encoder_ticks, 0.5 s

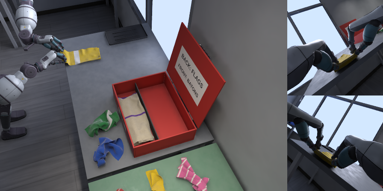R joints 19 44 -12 127 15 -20 26, 637 -197 52, 63 31 -71, 66 27 70, 0, tips 21 45 154, 30 64 155, 6 62 155. L joints 102 33 -115 124 -29 -75 109, 641 -84 51, 64 -30 -71, -66 26 -70, 0, tips 22 -45 155, 30 -64 155, 6 -62 154. Torso joints 407. Base. Camera 756 -1591 1254, 20 59 -78, 95 -32 0
2264,2543,1915,3495,2223,1818,2344,0,21,45,154,30,64,155,6,62,155,3211,2419,734,3456,1715,1199,3290,0,22,-45,155,30,-64,155,6,-62,154,407,0,0,2048

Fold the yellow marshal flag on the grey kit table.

2516,2638,1787,3459,2419,1610,2360,0,22,59,150,29,55,152,7,57,153,3342,2430,778,3421,2023,1359,3231,0,22,-60,150,29,-55,152,7,-59,153,407,0,0,2048
